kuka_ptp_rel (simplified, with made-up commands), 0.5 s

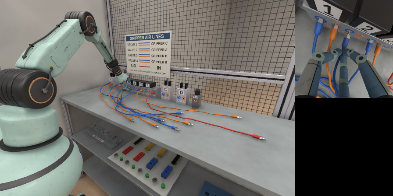R joints -25 42 82 141 -33 -27, 630 225 57, 46 -11 -88, -16 -99 4, 0, tips 0 -14 147, 7 1 149, -3 1 148. Torso joints 286. Base. Camera -121 -554 366, 74 58 -34, 61 -79 -2

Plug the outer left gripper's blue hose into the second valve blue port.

PTP_REL {A1 0.49, A2 1.68, A3 -3.35, A4 1.85, A5 -1.09, A6 -2.52}
GRIP(41.7)
SET_thumb({thumb_x 0.0, thumb_y 12.9, thumb_z -10.0})
SET_index({index_x -14.2, index_y -8.2, index_z -19.1})
SET_middle({middle_x 14.1, middle_y -7.2, middle_z -19.1})
